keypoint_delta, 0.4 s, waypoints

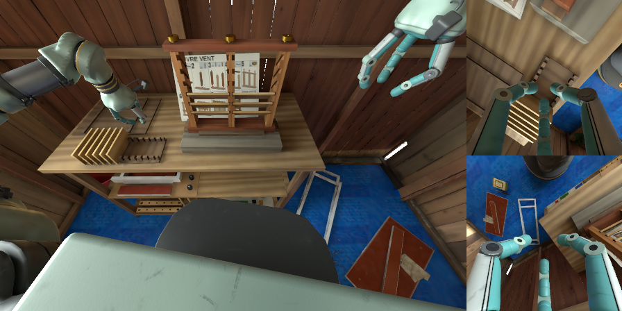R 331 175 337, 1 100 0, -44 1 90, 49, tips 0 -33 147, 28 16 147, -28 16 147. L -360 384 468, -1 97 23, 89 11 -45, 25, tips 0 20 147, 18 -11 146, -18 -11 147. Base. Camera 561, 0 80 61, 100 0 0

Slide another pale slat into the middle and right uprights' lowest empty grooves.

R500500500498500504502500496t500499500i500499500m500499500 L357567511512502467492512423i500500501m500500500 B500500500
